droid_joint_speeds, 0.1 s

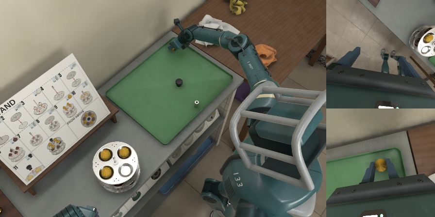R joints 76 66 -114 41 120 -29 -8, 517 -706 29, 50 -24 -83, -43 -90 0, 31. L joints 112 52 -97 86 103 -101 35, 495 308 303, 0 0 -100, 0 -100 0, 110. Torso joints 398. Base. Camera 232 401 1292, 15 -49 -86, -96 -28 -1

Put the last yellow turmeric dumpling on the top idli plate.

[0.44, 0.16, -0.37, 0.33, -0.23, -0.03, 0.30, 0.74, 0.00, 0.01, 0.00, 0.01, 0.00, 0.01, 0.00, 0.00, 0.003, 0.000, 0.000, 0.00]
